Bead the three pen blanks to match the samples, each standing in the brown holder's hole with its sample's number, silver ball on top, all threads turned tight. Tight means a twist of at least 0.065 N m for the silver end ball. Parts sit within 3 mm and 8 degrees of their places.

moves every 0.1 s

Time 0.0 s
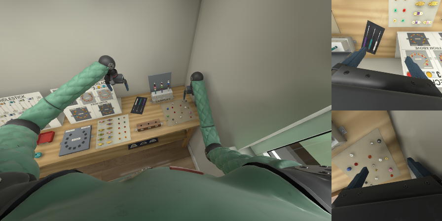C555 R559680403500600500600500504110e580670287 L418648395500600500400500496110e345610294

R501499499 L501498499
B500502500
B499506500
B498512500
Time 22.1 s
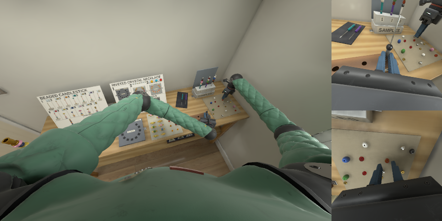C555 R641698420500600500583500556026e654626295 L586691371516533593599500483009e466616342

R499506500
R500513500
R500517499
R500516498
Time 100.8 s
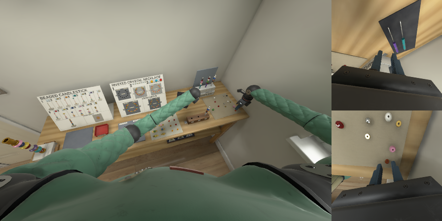C555 R661699390500600500582500557025e682598272 L557690411508587548424474560025e450655310

L490502532489469486500
L490502531489470488500
L492501524491474490500
L495501516494480493500
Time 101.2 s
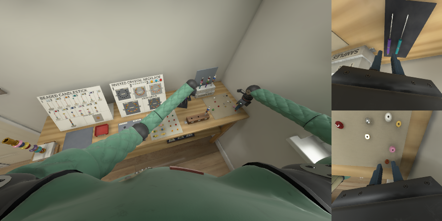C555 R661699389500600500582500557025e682598272 L553691423506593537404496526025e462652311

L496506510497488496500
L497509507499495499500
L498507503
hold
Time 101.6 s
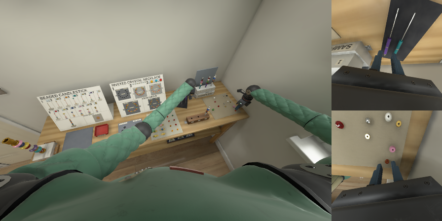C555 R661699389500600500582500557025e682598272 L552695426505594534401500515025e466651312

hold
hold
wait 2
R500505498 L499507499
R500513498 L499516499
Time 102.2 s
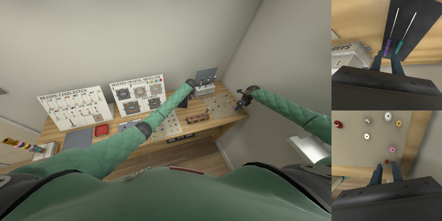C555 R661699389500600500582500557025e682599272 L553696427505594535401500515025e466651312

R500517498 L499521499
R500515498 L499518499
R500512498 L499515499
R499508498 L499512499
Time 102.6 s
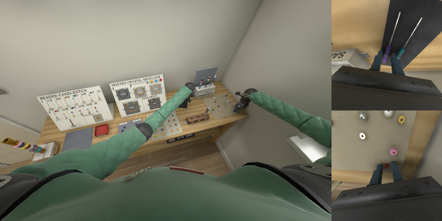C555 R661707389500600500582500557025e680602272 L553705427505594535401500515025e467652310

L499506499
hold
hold
R500498499500500500485 L499498499500500499475
hold
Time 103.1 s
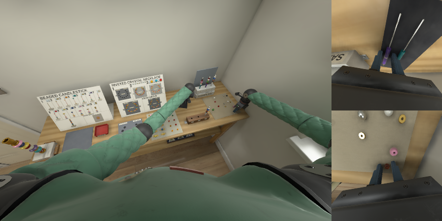C555 R661708389500600500582500557025e679603273 L553706427505594535401500515025e467652310

hold
hold
hold
hold
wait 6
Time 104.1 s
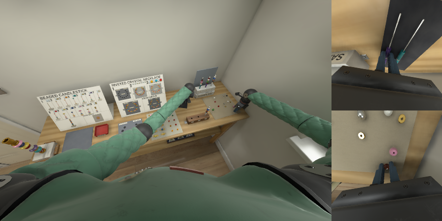C555 R662708389500600500582500557015e679603273 L553706427506594535401500515009e467652310

L499486498
L500474497501501501500e501492509
L502467495503508503500e496493510
L506468491506517506500
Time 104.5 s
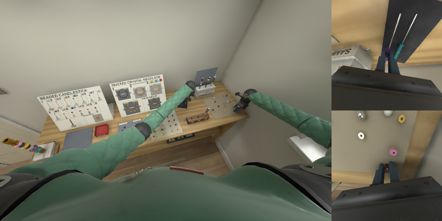C555 R662708389500600500582500557015e679603272 L553697426506593537403497523009e465651311

L510471485509525509500
L512476480511529512500
L511481478512532514500
L508487479512532515500
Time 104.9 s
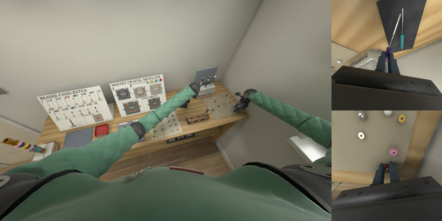C555 R662708389500600500582500557015e679603273 L558689419507588547418478553009e456652312

L505491481512531516500
L505493481513531517500e478489516
L504494480513530518500
L505493476513529520500
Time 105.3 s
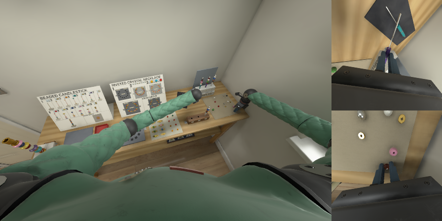C555 R662708389500600500582500557015e680603273 L561686410510579560462447576009e444649317

L506494474513528520500
L506493473513528521500
L505493474513526522500
L506492474514525523500
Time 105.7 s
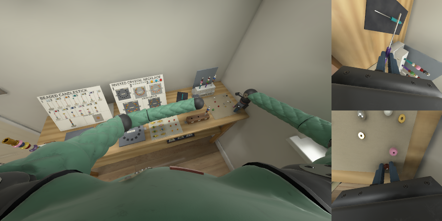C555 R662708389500600500582500557015e680603273 L564684400512570571511429569009e436644323

L506493474514524524500
L505494474513523525500e499477522
L505493474514523526500e503475524
L505492474514522526500e506474523
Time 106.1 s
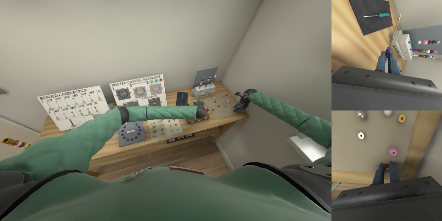C555 R662708389500600500582500557015e680603273 L566682389513559580557430543009e433635331

L506492473514520527500
L506492473514519527500
L506493473515519529500
L505493473515518530500
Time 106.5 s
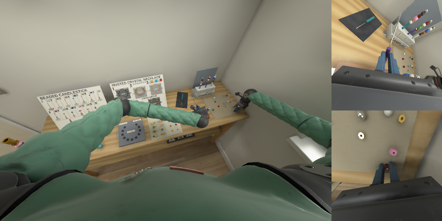C555 R662708389500600500582500557015e680603273 L569679379515547587588454510009e437625339

L506492473515516530500e527472519
L505493475515514529500e529472517
L504494480513512526500e528475514
L502496485511509522500
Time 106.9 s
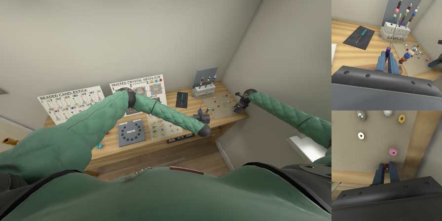C555 R662708389500600500582500557015e679603273 L571677370516535592599492486009e446614346

L502502489506505514500
L501508492502502505500
L500507494
L499502497
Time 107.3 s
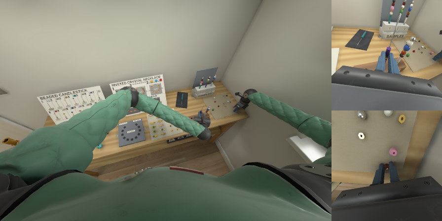C555 R662708389500600500582500557015e679603273 L571680367516533593599500483009e450613347

L499499499
hold
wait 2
R498485498 L499503499
R496472498 L499508499
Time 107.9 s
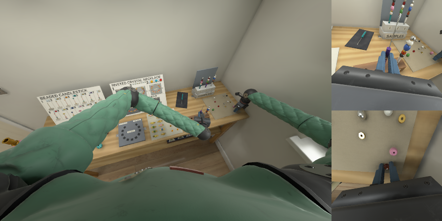C555 R661706389500600500582500557015e680602272 L571681367516534593599500483009e450613347

R488465496500499500500 L499510499
R476466493500496500500 L499510499
R463467491500494500500 L499512499
R453469489500493500500 L499513499
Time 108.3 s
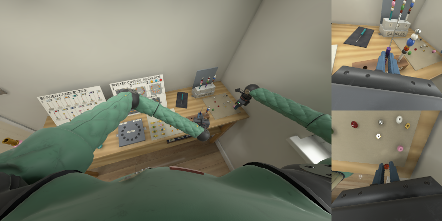C555 R653693387500600500580500560015e683596270 L571686367516533593599500483009e451616345

R448471487500492500500 L499514499
R449471487499492500500 L499512499
R448471487499492501500 L499510499
R448471488500492501500 L499506499
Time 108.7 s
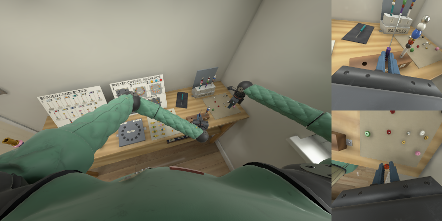C555 R632682382500600500572500569015e684595271 L571691367516533593599500483009e452619343

R448471487500492500500e495504512
R447471487500492500500 L499500498
R448472487499492500500
R447473487499491500500
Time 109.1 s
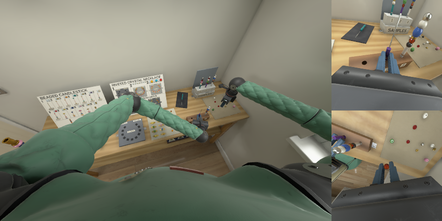C555 R611670377500600500564500577015e683595275 L572692368516533593599500483009e452619343

R446476487500493500500
R444482486500496501500
R444489486500498501500
R448495487
